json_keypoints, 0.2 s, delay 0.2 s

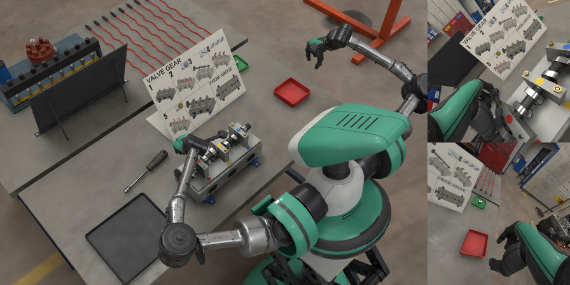R 472 -400 250, -1 0 -100, 97 -26 -1, 22, tips 15 21 124, 16 72 125, 6 44 74, -10 40 66, -21 39 60. L 490 197 154, -1 0 -100, -97 25 1, 0, tips 17 -36 105, 20 -55 108, 7 -45 63, -10 -42 56, -22 -42 51. Base. Camera -257 697 1404, 47 -38 -80, -65 -76 -2
{"right": {"points": [472.9, -399.9, 370.4, 451.5, -394.6, 250.5, 492.4, -405.4, 250.2], "thumb": [15.2, 20.7, 124.3], "index": [15.6, 72.4, 125.1], "middle": [6.1, 43.7, 74.0], "ring": [-9.6, 39.8, 66.3], "little": [-20.8, 39.0, 60.0]}, "left": {"points": [491.7, 197.4, 273.9, 480.3, 199.4, 154.1, 499.6, 194.3, 153.8], "thumb": [17.0, -35.8, 105.4], "index": [20.2, -55.5, 107.8], "middle": [6.7, -44.9, 62.8], "ring": [-9.9, -42.0, 56.1], "little": [-21.9, -41.6, 50.8]}, "base": [0.0, 0.0, 0.000]}

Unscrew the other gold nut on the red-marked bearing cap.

{"right": {"points": [472.5, -400.2, 371.4, 451.3, -394.9, 251.6, 492.2, -405.7, 251.3], "thumb": [15.2, 20.8, 124.3], "index": [15.6, 72.5, 125.1], "ring": [-9.7, 39.7, 66.2], "little": [-20.6, 39.1, 60.1]}, "left": {"points": [488.1, 195.7, 275.6, 479.4, 190.0, 155.7, 495.6, 201.7, 155.6], "thumb": [18.8, -41.5, 102.9], "index": [20.6, -47.9, 103.5], "middle": [6.7, -44.9, 62.7], "ring": [-10.7, -43.5, 55.4], "little": [-21.3, -40.9, 50.9]}, "base": [0.1, -0.1, 0.000]}
